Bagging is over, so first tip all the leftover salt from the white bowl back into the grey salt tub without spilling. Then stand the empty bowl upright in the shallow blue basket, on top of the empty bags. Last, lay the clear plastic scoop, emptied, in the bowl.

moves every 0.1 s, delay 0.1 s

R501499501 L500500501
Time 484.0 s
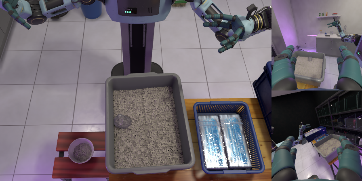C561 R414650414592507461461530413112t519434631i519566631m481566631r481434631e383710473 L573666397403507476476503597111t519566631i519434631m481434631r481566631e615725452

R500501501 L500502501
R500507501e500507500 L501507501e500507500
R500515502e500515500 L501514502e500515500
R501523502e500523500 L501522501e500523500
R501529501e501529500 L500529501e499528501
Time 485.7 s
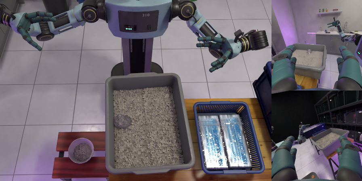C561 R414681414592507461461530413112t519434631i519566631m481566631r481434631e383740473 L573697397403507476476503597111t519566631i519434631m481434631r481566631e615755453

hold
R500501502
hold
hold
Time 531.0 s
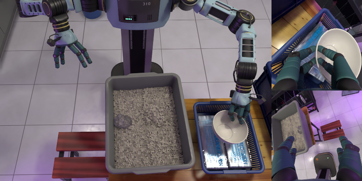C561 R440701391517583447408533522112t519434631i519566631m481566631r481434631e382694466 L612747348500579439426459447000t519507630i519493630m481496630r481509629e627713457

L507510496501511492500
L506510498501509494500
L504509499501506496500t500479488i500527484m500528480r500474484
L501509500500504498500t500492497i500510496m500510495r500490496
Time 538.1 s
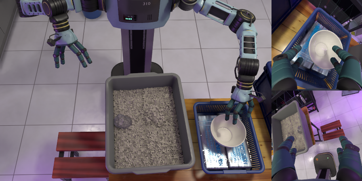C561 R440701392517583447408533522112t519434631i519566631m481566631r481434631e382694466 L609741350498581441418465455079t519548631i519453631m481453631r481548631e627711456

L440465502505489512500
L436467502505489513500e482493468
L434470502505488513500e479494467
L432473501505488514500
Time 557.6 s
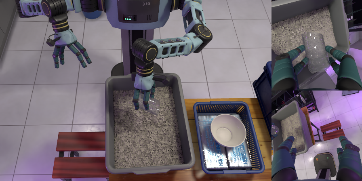C561 R439701392517583447408533522112t519434631i519566631m481566631r481434631e382694466 L512713354504592461463465414050t519529631i519463631m481471631r481539631e567694417

L524497498501512477500e497483502
L520497498501510480500
L516498499501507485500
L512499500501505489500e499491502
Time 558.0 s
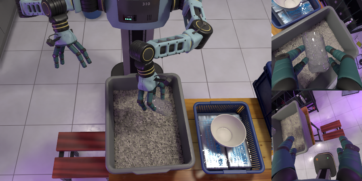C561 R439701392517583447408533522112t519434631i519566631m481566631r481434631e382694466 L520713353523589460444479420050t519529631i519463631m481471631r481539631e566689417

hold
L504499501
hold
hold
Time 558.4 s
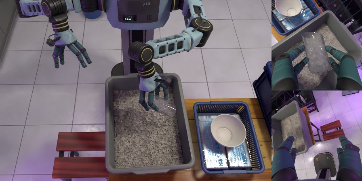C561 R439701392517583447408533522112t519434631i519566631m481566631r481434631e382694466 L522712352528587460440483422050t519529631i519463631m481471631r481539631e566686418

hold
L509500500
L519500498500501501500
L535500496501501502500
L548500494502500503500
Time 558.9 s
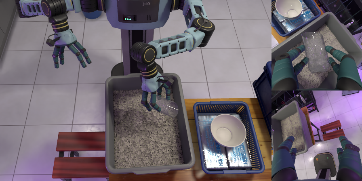C561 R439701392517583447408533522112t519434631i519566631m481566631r481434631e382694466 L525712352527587460439483422050t519529631i519463631m481471631r481539631e568687418

L560500492502500504500
L568500491502500504500
L571500490502500505500
L572501490502500505500
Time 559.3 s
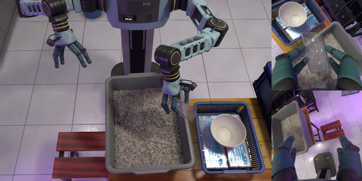C561 R439701392517583447408533522112t519434631i519566631m481566631r481434631e382694466 L545713348523589462440482422050t519529631i519463631m481471631r481539631e582688419

L572502490502500504500
L572504490502500504500
L572508490502500504500
L570515491502500505500
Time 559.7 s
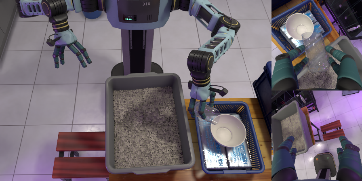C561 R439701392517583447408533522112t519434631i519566631m481566631r481434631e382694466 L568714344518592464441481422050t519529631i519463631m481471631r481539631e595690424

L565526492502500504500
L558536493502500504500
L545545494502500503500
L532549496501500503500
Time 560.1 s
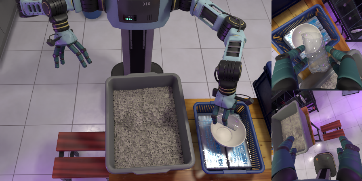C561 R440701392517583447408533522112t519434631i519566631m481566631r481434631e382694466 L589723340513593467442480421050t519529631i519463631m481471631r481538631e603694428

L520544498
L512533500500500502500
L506519501
hold
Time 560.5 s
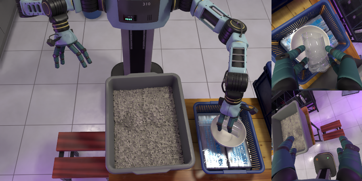C561 R440701392517583447408533522112t519434631i519566631m481566631r481434631e382694466 L596737339511594468442480421049t519529631i519463631m481471631r481538631e607700430

hold
L500500501
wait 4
L499499501
hold
hold
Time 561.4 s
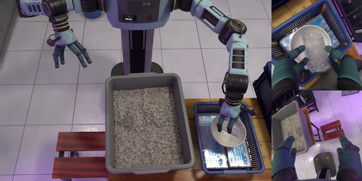C561 R439701392517583447408533522112t519434631i519566631m481566631r481434631e382694466 L596738339510594468442479421049t519529631i519463631m481471631r481538631e607701430

hold
L500507503
L500514505500499500500
L500519506
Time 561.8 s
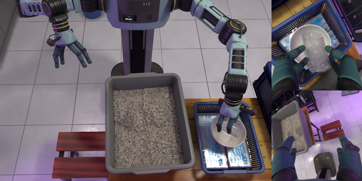C561 R439701392517583447408533522112t519434631i519566631m481566631r481434631e382694466 L596739339510594468442480421049t519529631i519463631m481471631r481538631e607701430

L500520505t500489498i500519497m500516496r500485498
L500519503t500496500i500506500m500505499r500495500
L500516503t500501500i500499500m500499500r500501500
L500510502t500503500i500497500m500497500r500503500
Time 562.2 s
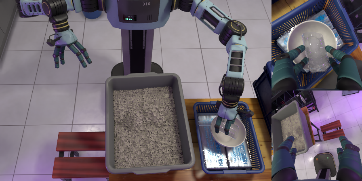C561 R439701392517583447408533522112t519434631i519566631m481566631r481434631e382694466 L596746340511594468443480421051t519530631i519462631m481470631r481539631e609704432

Lt500505500i500495500m500495500r500505500
Lt500510500i500494500m500491500r500506500
L500500501t500507500i500498500m500493500r500503500
Li500503500r500498500
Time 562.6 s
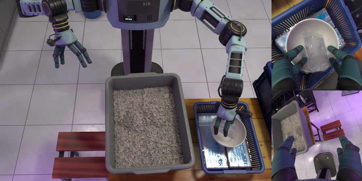C561 R439701392517583447408533522112t519434631i519566631m481566631r481434631e382694466 L596748340511594468443480421064t519537631i519457631m481463631r481544631e609705432

Lr500495500
hold
hold
L500492501
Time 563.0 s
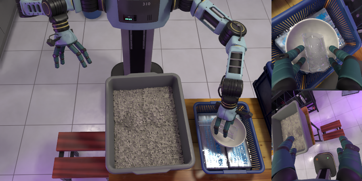C561 R439701392517583447408533522112t519434631i519566631m481566631r481434631e382694466 L596748340511594468443480421063t519539631i519460631m481461631r481541631e609705432

L500485502
L499474504
L498466508t500506500i500494500m500494500r500505500
L496461517t500518500i500482500m500482500r500517500
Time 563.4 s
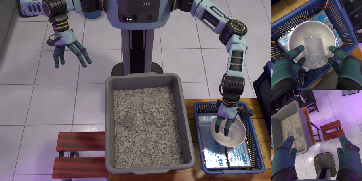C561 R440701391517583447408533522112t519434631i519566631m481566631r481434631e382694466 L596743341510594468443479421063t519539631i519460631m481460631r481540631e609704432

L494458527t500522501i500474500m500475500r500524500
L492457537r500521500
L491457544t500511499m500488499
L490460545t500505499
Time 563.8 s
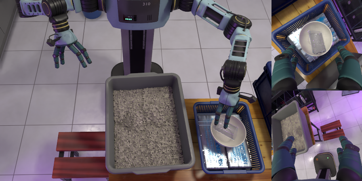C561 R439701392517583447408533522112t519434631i519566631m481566631r481434631e382694466 L594729350511594467443479421110t519562632i519436632m481437631r481564631e613700435

L491464542r500501500
L493472534
L495479525
L497488515
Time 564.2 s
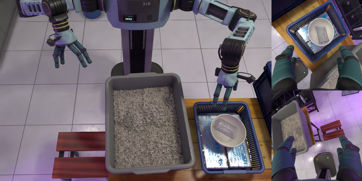C561 R439701392517583447408533522112t519434631i519566631m481566631r481434631e382694466 L591718362511594467443479421111t519566631i519433631m481434631r481566631e619697442

hold
hold
hold
hold
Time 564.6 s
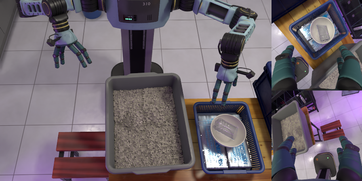C561 R440701392517583447408533522112t519434631i519566631m481566631r481434631e382694466 L591716365511594468443479421111t519566631i519433631m481434631r481566631e620696443

hold
hold
hold
hold
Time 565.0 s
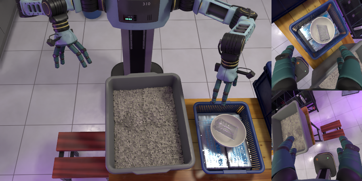C561 R440701392517583447408533522112t519434631i519566631m481566631r481434631e382694466 L591716365511594468443480421111t519566631i519433631m481434631r481566631e620696443

hold
hold
hold
hold
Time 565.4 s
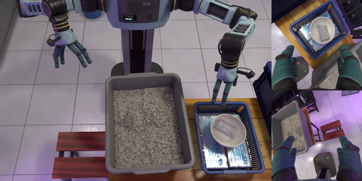C561 R439701392517583447408533522112t519434631i519566631m481566631r481434631e382694466 L591716365511594468443480421111t519566631i519433631m481434631r481566631e620696443

done
